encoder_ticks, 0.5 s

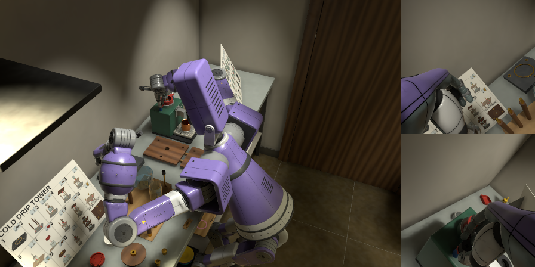R joints 138 57 -106 93 63 -98 105, 566 -396 217, 1 -1 -100, 30 -95 1, 18, tips 15 30 125, 25 64 125, 7 62 125, -10 42 58. L joints 109 60 -25 125 85 -115 44, 418 251 385, 0 0 -100, -99 15 0, 43, tips 15 -18 124, 24 -75 126, 6 -76 125, -10 -40 66. Torso joints 366. Base. Camera -247 980 1313, 30 -71 -64, -92 -39 1
3613,2698,847,3104,2761,931,3240,18,15,30,125,25,64,125,7,62,125,-10,42,58,3284,2727,1766,3467,3016,744,2552,43,15,-18,124,24,-75,126,6,-76,125,-10,-40,66,366,0,0,2048

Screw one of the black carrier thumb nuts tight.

3642,2877,852,3190,2827,1290,2623,22,16,30,124,25,65,125,7,66,125,-10,42,58,3292,2724,1766,3463,3017,739,2552,42,15,-19,124,24,-75,126,6,-76,125,-10,-40,66,364,0,0,2048
